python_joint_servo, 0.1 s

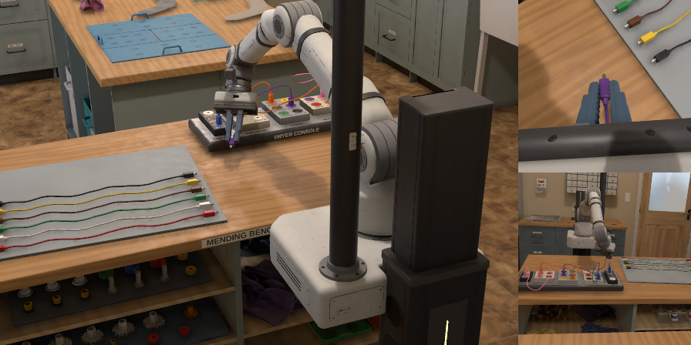R joints -5 60 64 23 93 28, 619 133 90, -59 34 -73, 50 87 0, 11. Torso joints 544. Base. Camera -1238 728 937, 85 -30 -44, -35 -94 -2
arm.servo_j([-0.082, 1.045, 1.125, 0.400, 1.619, 0.486])
arm.gripper.move(0.011)
torso.move(0.544)
base.move(0.000, 0.000, 0.000)

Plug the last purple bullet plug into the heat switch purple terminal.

arm.servo_j([-0.109, 0.902, 1.174, 0.240, 1.542, 0.418])
arm.gripper.move(0.000)
